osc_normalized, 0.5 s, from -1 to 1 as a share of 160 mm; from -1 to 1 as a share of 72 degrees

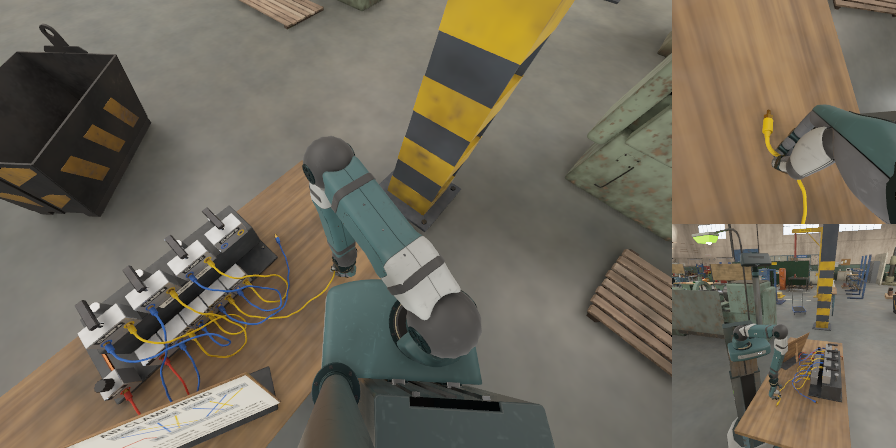R 288 194 854, 8 60 -80, -11 -79 -60, 0, tips 12 37 123, 17 48 124, 4 57 124. Base. Head 3 63. Camera 3 177 1812, 45 2 -89, 5 -100 0

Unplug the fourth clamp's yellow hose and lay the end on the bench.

[-0.004, 0.004, -0.039, 0.000, 0.000, 0.000, 1.00, 0.000, 0.000, 0.000, 0.000, 0.000, 0.000, 0.000, 0.000, 0.000, 0.000, 0.000, 0.000, 0.000, 0.000]
